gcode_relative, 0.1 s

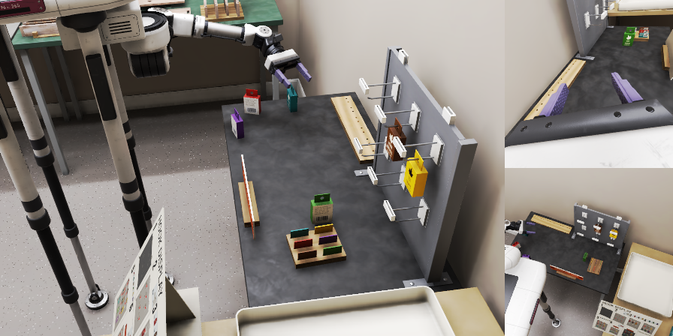R 718 124 905, 30 -87 -38, -93 -36 8, 80. Base. Camera 211 -1351 1769, 17 76 -62, 97 -26 -5

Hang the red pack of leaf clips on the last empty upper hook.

G91 G1 X-6.2 Y14.2 Z-7.4 A1.4 B-0.4 C-3.9 S80.3
